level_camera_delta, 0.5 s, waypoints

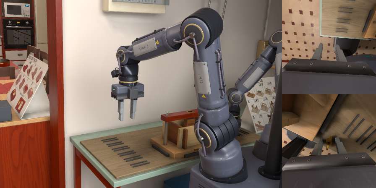R 449 574 1377, 1 100 -1, 36 0 93, 38. L -35 368 1072, 0 100 0, 85 0 53, 37. Base. Camera 1402, 1 25 97, 100 -5 0

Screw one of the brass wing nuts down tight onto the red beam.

R500499500500500500462 L500500500500500500500 B500500500
